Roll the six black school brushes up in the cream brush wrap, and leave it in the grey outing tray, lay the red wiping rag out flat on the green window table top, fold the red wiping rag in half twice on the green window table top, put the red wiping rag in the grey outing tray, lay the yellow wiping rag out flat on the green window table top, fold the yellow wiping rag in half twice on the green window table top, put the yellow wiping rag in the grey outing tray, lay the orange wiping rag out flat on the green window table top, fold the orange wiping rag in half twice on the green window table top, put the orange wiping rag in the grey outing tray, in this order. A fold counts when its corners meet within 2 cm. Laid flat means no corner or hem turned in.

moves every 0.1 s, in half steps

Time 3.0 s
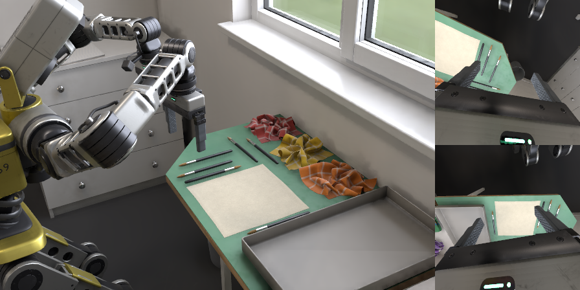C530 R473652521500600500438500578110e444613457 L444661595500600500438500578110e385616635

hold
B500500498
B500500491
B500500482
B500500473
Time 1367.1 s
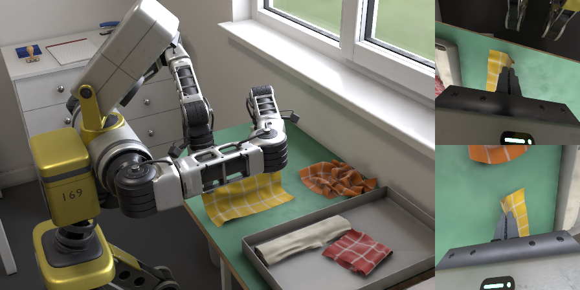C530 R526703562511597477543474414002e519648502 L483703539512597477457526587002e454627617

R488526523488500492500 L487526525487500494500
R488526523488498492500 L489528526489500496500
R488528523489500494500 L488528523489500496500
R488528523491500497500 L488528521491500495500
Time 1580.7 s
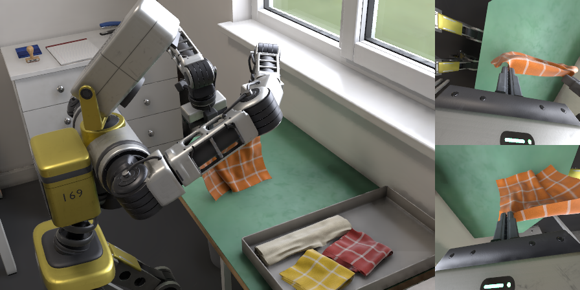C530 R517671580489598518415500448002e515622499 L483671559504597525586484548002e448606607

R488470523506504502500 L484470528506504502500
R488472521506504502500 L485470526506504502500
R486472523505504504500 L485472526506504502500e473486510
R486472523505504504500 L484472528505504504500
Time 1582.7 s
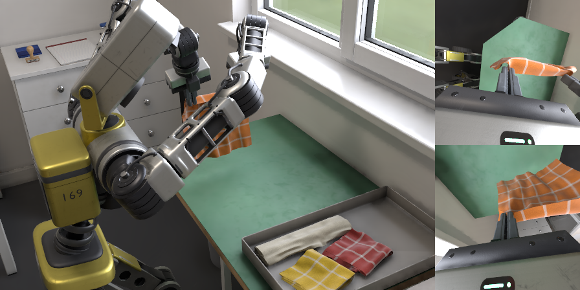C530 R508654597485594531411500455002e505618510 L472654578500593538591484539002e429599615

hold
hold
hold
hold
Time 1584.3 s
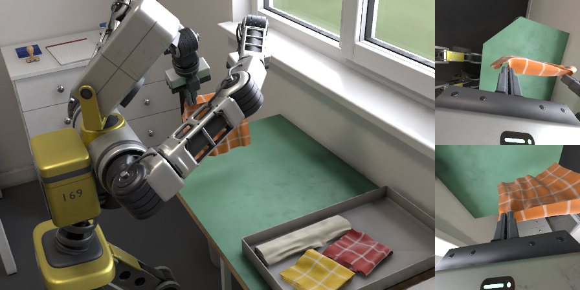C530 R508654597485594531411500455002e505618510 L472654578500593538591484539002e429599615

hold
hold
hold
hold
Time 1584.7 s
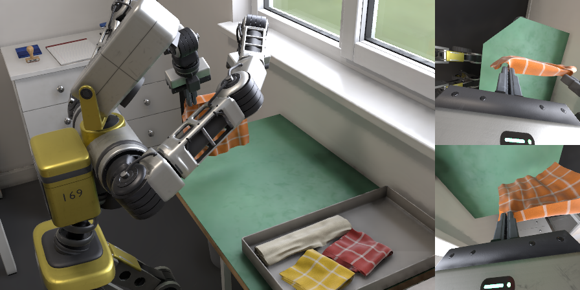C530 R508654597485594531411500455002e505618510 L472654578500593538591484539002e429599615

hold
hold
hold
hold
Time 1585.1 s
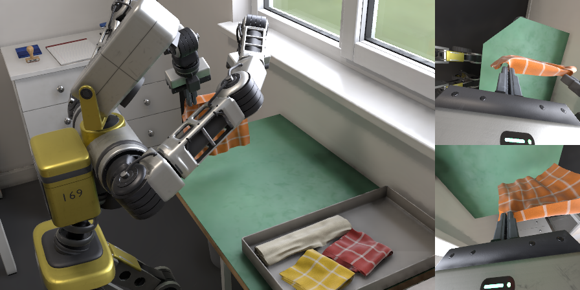C530 R508654597485594531411500455002e505618510 L472654578500593538591484539002e429599615

hold
hold
hold
hold
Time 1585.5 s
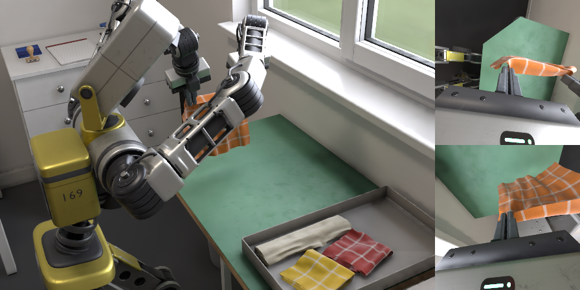C530 R508654597485594531411500455002e505618510 L472654578500593538591484539002e429599615

hold
hold
hold
R500512500 L500512500
R501524498 L501524498
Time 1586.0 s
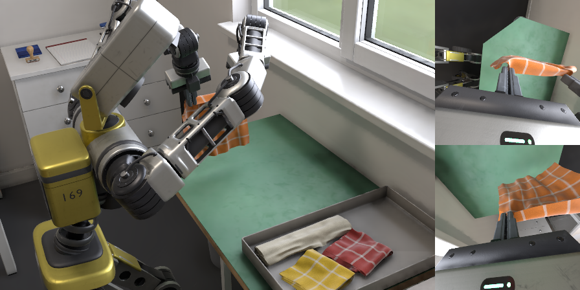C530 R508655597485594531411500455002e505618510 L472655578501593538591484539002e429599615

R501528496 L501528496
R504526493 L502526494
R504526493 L503526492
R505526491 L505526491
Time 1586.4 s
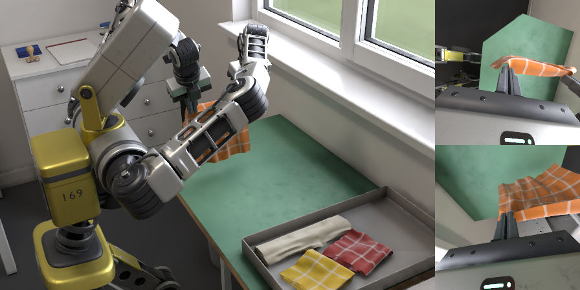C530 R509661595485594531411500455002e508620508 L472661577500593538591484539002e432600615

R506524487 L509524486
R508524482498500499500 L510524482498500499500
R513524475 L513524475
R516524472496500499500e515498474 L514524471496500499500e524498479
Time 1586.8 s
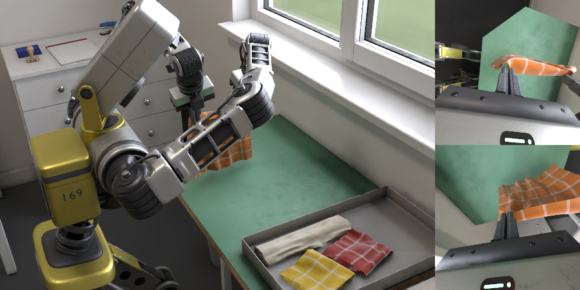C530 R511666592485594530411500455002e512622504 L475666573501593537591484539002e437602613

R518522466 L518522466
R519520464496500499500 L519520464497500497500
R520524460494500498500 L520522460495500496500
R521524458494500498500 L521524458494500498500
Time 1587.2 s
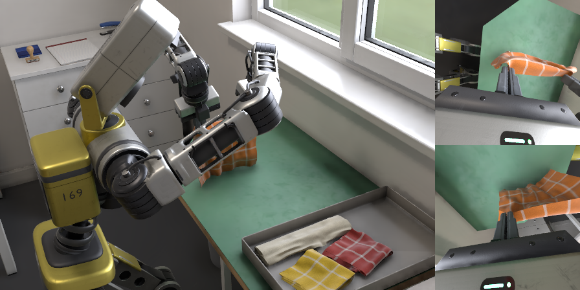C530 R515671584486595527411500455002e515622497 L479671566502594535590483540002e443602608

R521526458494500498500 L521526458494502498500
R522530459494500498500 L521530458494502498500
R522532459494500498500 L522532459495500496500
R522532459495500496500 L522534459495500496500e530510468
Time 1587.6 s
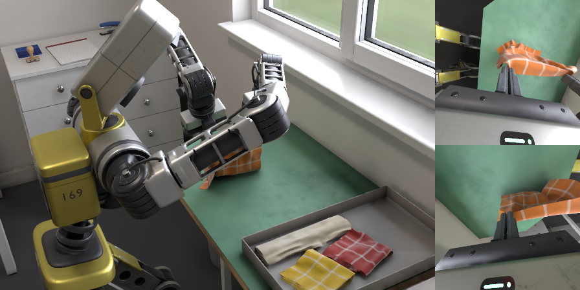C530 R519677575488596523411500455002e518623491 L483677557504595531590483540002e451604602

R522534459495500496500 L521534458493500496500e527510469
R521536458492500497500 L521536458492500497500e529516472
R521538457492502497500 L523538457492500497500
R523540457492502497500 L523540457492500497500
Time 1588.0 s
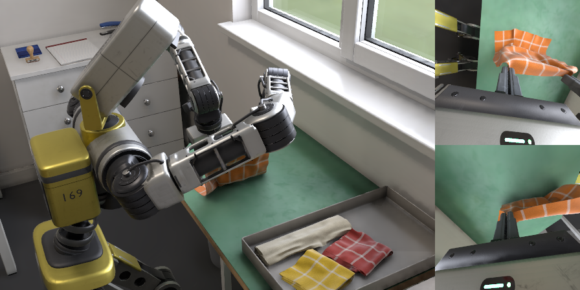C530 R524685566490598519411500455002e521625484 L488685548505596527590483541002e457608595

R523542457493500496500 L521542457492500497500
R522544459493500496500 L521544458490500499500
R521544458493500496500 L521544458490500499500
R520544460492500497500 L522542461492500499500
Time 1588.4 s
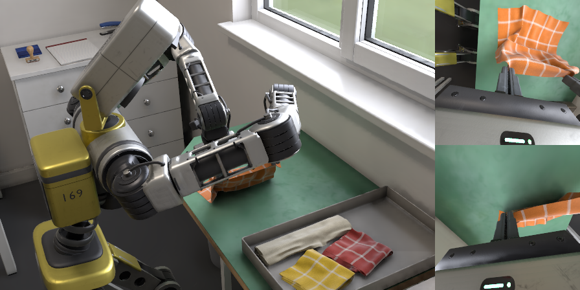C530 R529694558493599514411500455002e523628479 L493694539506598521589485542002e464614590

R520542460492500497500 L520542460492500497500e522524472
R521540463493500496500 L519542462491500497500e520522473
R519540462493500496500 L519540464491500497500
R518540466492500497500 L519540464492500499500
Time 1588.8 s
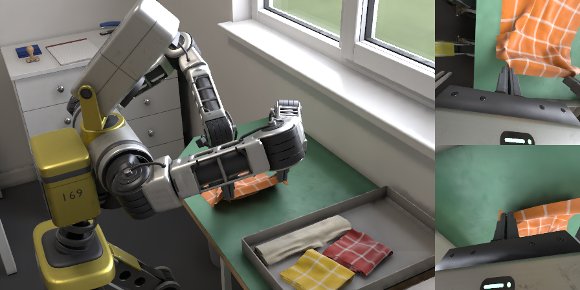C530 R533703549496599509411500455002e524631475 L497703531508599515589486543002e468619584

R518538466492500497500 L516538465492500499500
R517534468493500496500 L515536469492500497500
R514532471493500496500 L514532471492500497500
R513532473 L513528473494500500500
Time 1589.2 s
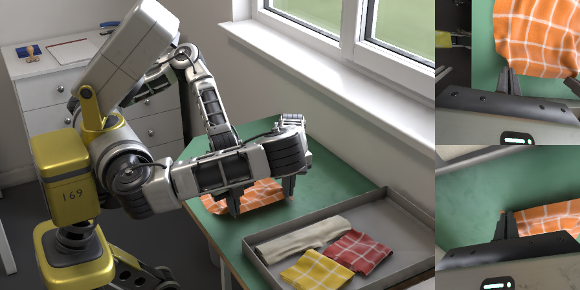C530 R537710543498600504411500455002e525633473 L500710524509599510589488544002e472626580

R512528477496500499500 L512526477494500500500
R511522480496500499500 L511522480494500500500
R509516486497500497500 L507518486
R506514489497502497500 L506514489496500501500
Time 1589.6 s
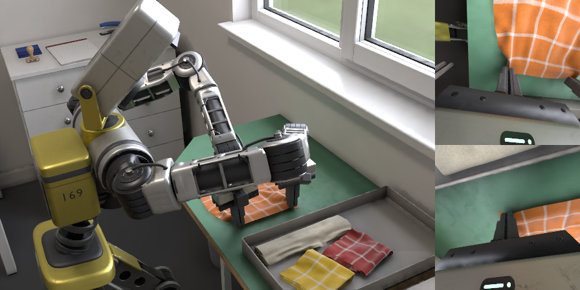C530 R539715538499600501411500455002e525635471 L503715520508599506589490545002e474630577

R503510492 L503510492
R501506496498500499500 L503506497497500501500
hold
R502502501
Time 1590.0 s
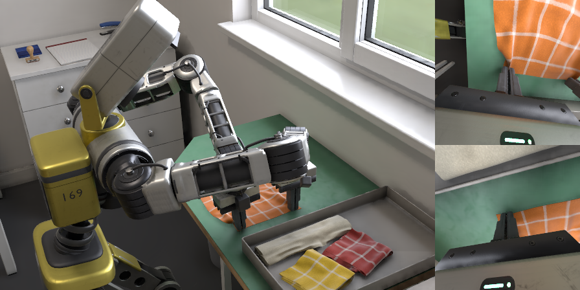C530 R539717537500600500411500455002e525636471 L503717519508600504589491545002e474632577

hold
R500500500
hold
R500502500 L502504501499500504500
R500506500 L504508501496500505500
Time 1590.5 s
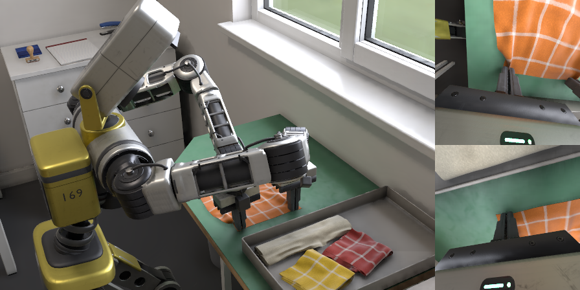C530 R540717537500600500411500455002e526636471 L503717519507600504589492545002e474632577

R500508500 L504508501496500507500
R502506501500500500511 L502506501498500506511
R506506502 L496506499499500504500
R509504505500500500507 L491504497499502502509
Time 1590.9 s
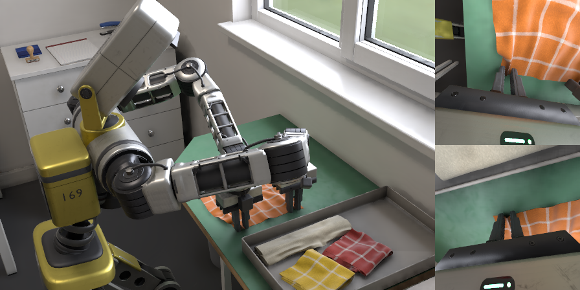C530 R540718537500600500411500455013e526637472 L504718519503600501589496545013e475635579

R507504504 L489504494
R506504502500500500504 L489504494500500500508e499490491
R506504502 L489504494e499490491
R504504501500500500505 L491504497500500500509e499496496
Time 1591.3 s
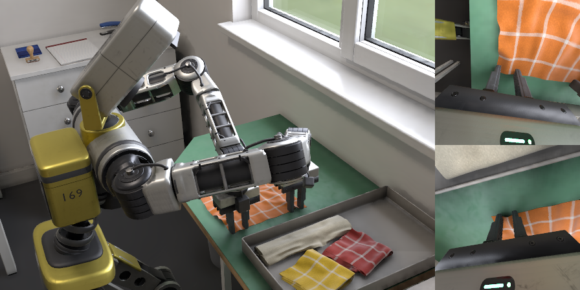C530 R541718538500600500411500455021e526637473 L502718518503600501589497545029e474633578

R504504501 L491504497e501500498
R504504501 L491504497e501500496
R504504501 L492504497e501502496
R502502501 L494502498
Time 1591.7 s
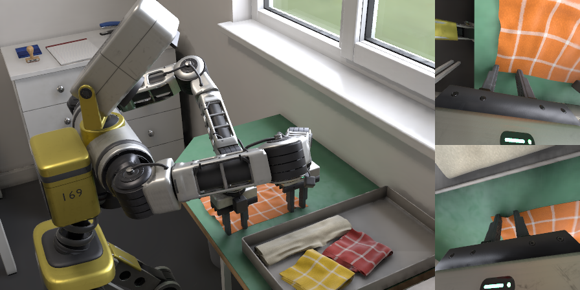C530 R542718539500600500411500455026e526637473 L500718517503600501589497545037e474633578

R502496501 L496496499
R502486501 L498486499
R502476501 L500476500
R500472500 L500472500
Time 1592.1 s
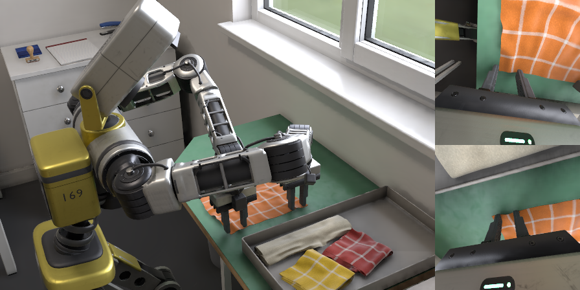C530 R542715539500600500411500455026e525636473 L500715517503600501589497545038e474632578

R500474500 L500474500
R500480500 L500480500
R500488500 L500488500
hold
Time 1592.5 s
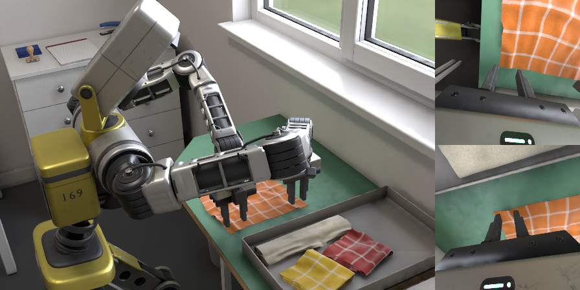C530 R542711539500600500411500455026e525634472 L500711517503600501589497545038e473630579

hold
hold
R499494510500486500503 L494496504500486500500
R496490518500472500504 L488490511500470500500
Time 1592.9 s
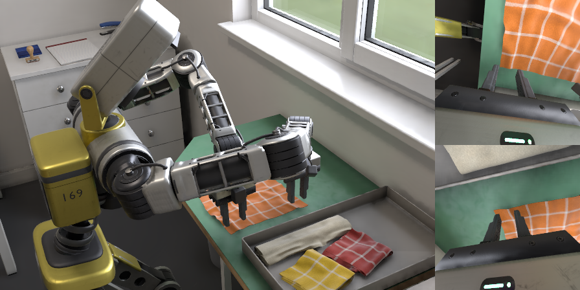C530 R542710540500600500414501449030e525634472 L499710518503600501586497551038e473629579

R495488521500466500500e497494520 L485488514499464502500
R495490520500466500500 L485488514499464502500e492482510
R495490520500466500500 L487490514499464502500e490478509
R495492520500466500503 L487492514497464501500
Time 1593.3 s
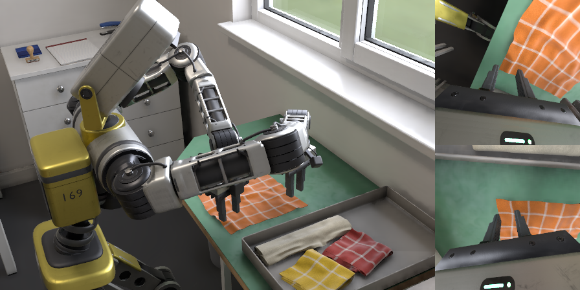C530 R541708544500600500429500429033e525633476 L496708521501600501570498572038e471625582

R495494521500466500500 L487494514497466501500
R493494521500466500500 L487494514499466502503
R494496519500468500500 L489496515499464502500
R494496519500468500500 L489498515499464502500
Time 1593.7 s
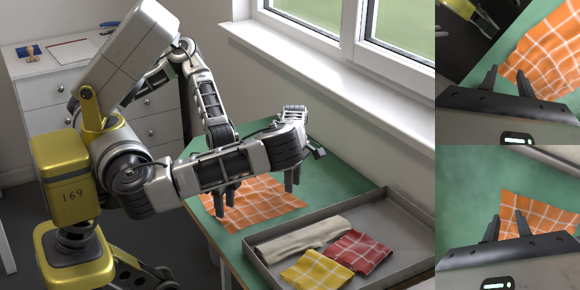C530 R540707548500600500449500414033e524634480 L493707524500600500549500587041e470622585

R491498520500466500500 L490498516500466500500
R491500520500466500503 L492498518500466500500
R492500518500466500500 L492500518499466502500e490484509
R492500518500468500500 L492502516499466502500
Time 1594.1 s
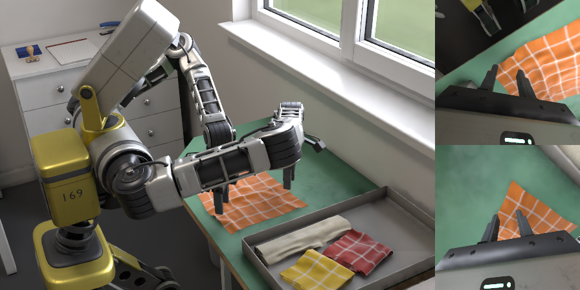C530 R538707553500600500472500404036e524635483 L491707528500600500525500597041e468620587

R490502518500468500500 L492502516500468500500
R488504517500468500500 L492504516500468500500
R488506517500468500500 L494504519500468500500
R490508518500468500503 L494506519500468500500
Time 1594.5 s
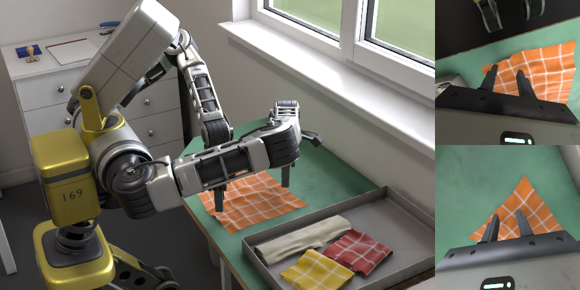C530 R535708556500600500495500400036e523636487 L490707531500600500501500600041e466617589

R488508517500466500500 L494508519500468500500
R488508517500466500500 L494510517500468500500
R488510517500468500500 L496510518500466500500e492488504
R486512516500468500500 L495512520500466500500
